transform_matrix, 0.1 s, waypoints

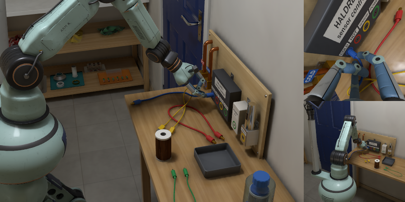R 632 -22 86, 63 -36 -69, -74 1 -68, 24, tips 0 25 111, 15 9 147, -15 9 146. Base. Camera -28 -1247 920, 28 80 -53, 93 -35 -3
matrix: -0.246 -0.737 0.630 0.632 -0.935 0.009 -0.355 -0.022 0.256 -0.676 -0.691 0.086; gripper: 0.024; thumb: 0.000 0.025 0.111; index: 0.015 0.009 0.147; middle: -0.015 0.009 0.146
base: 0.000 0.000 0.000

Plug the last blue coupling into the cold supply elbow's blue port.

matrix: -0.247 -0.744 0.621 0.628 -0.935 0.015 -0.354 -0.020 0.254 -0.668 -0.700 0.094
base: 0.000 -0.001 0.000
